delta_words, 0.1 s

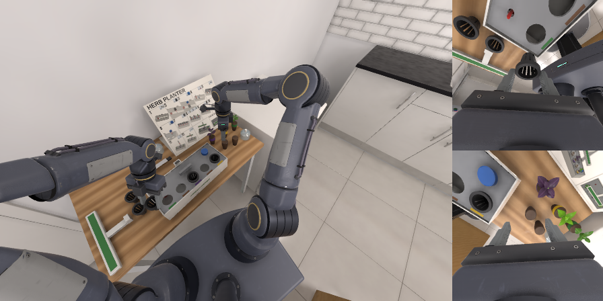R -14 564 529, 0 100 0, -3 0 100, 74. L -267 546 169, -9 91 -40, 98 0 -22, 53. Base. Camera 709, 0 81 59, 100 0 0

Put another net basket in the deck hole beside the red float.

R right 20 up 4 away 49 tipaway 0 L right 18 down 3 away 31 tipaway 0 close 10 B500500500
